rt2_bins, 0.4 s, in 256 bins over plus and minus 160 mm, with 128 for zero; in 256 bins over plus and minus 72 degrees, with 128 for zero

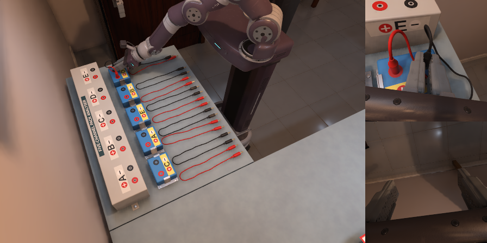R 395 -503 127, 0 0 -100, 0 100 0, 94. L 530 -171 63, 76 -35 -55, -42 -91 -1, 11. Base. Camera 613 705 870, -24 -49 -84, -90 44 0

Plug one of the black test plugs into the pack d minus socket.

0 130 127 127 128 128 128 0 130 127 140 128 128 128 255 128 128 128
